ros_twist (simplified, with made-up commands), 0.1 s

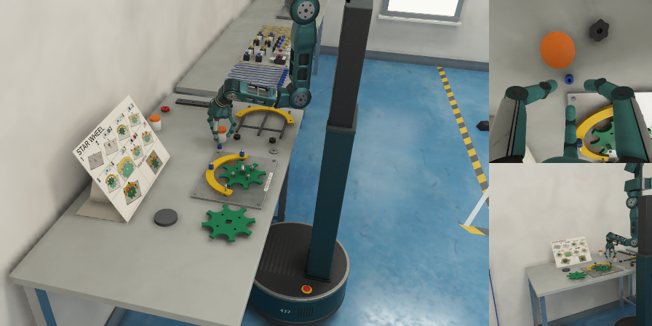R 365 60 69, 0 0 -100, -85 52 0, 50, tips 0 -33 153, 29 17 153, -29 17 152. Base. Camera -112 1664 1053, 19 -81 -56, -97 -24 2

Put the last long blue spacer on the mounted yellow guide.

twist: {linear: {x: 0.002, y: -0.006, z: -0.051}, angular: {x: 0.00, y: 0.00, z: 0.00}}
gripper: {position: 0.050}
thumb: {thumb_x: 0.000, thumb_y: 0.000, thumb_z: 0.000}
index: {index_x: 0.000, index_y: 0.000, index_z: 0.000}
middle: {middle_x: 0.000, middle_y: 0.000, middle_z: 0.000}
cmd_vel: {linear: {x: 0.000, y: 0.000}, angular: {z: 0.00}}
